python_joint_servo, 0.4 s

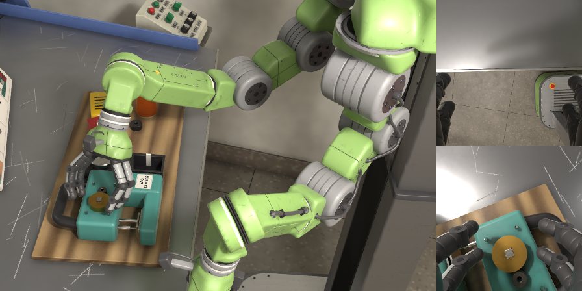R joints -32 19 37 60 164 108 -157, 556 202 98, 19 51 -84, 94 -35 0, 67, tips 18 -42 147, 18 41 147, -18 41 147, -18 -40 147. L joints 50 -33 78 79 121 158 151, 340 449 87, 20 0 -98, -8 -100 -1, 126, tips 18 74 147, 18 -74 147, -18 -74 147, -18 74 147. Torso joints 741. Base. Camera 339 1061 1008, -2 -75 -66, -100 -3 6
right.servo_j([-0.566, 0.337, 0.653, 1.044, 2.870, 1.892, -2.744])
right.gripper.move(0.067)
right.move_thumb(0.018, -0.042, 0.147)
right.move_index(0.018, 0.041, 0.147)
right.move_middle(-0.018, 0.041, 0.147)
right.move_ring(-0.018, -0.040, 0.147)
left.servo_j([0.879, -0.574, 1.358, 1.386, 2.110, 2.765, 2.635])
left.gripper.move(0.126)
left.move_thumb(0.018, 0.074, 0.147)
left.move_index(0.018, -0.074, 0.147)
left.move_middle(-0.018, -0.074, 0.147)
left.move_ring(-0.018, 0.074, 0.147)
torso.move(0.741)
base.move(0.000, 0.000, 0.000)

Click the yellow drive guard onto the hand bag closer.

right.servo_j([-0.527, 0.320, 0.779, 1.087, 2.756, 2.088, -2.776])
right.gripper.move(0.115)
right.move_thumb(0.018, -0.067, 0.146)
right.move_index(0.018, 0.067, 0.146)
right.move_middle(-0.018, 0.068, 0.146)
right.move_ring(-0.018, -0.067, 0.146)
left.servo_j([0.879, -0.576, 1.359, 1.388, 2.109, 2.765, 2.635])
